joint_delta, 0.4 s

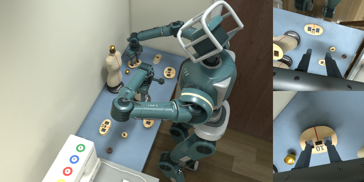R joints 62 41 -86 52 82 -66 -139, 541 -379 41, 0 0 -100, -48 -88 0, 38. L joints 105 31 -103 128 -83 78 -86, 315 76 286, 0 -1 -100, 1 100 -1, 36. Torso joints 430. Base. Camera 14 1032 1567, 21 -59 -78, -94 -34 0

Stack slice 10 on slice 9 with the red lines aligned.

R481476504457500521481500 B500500500
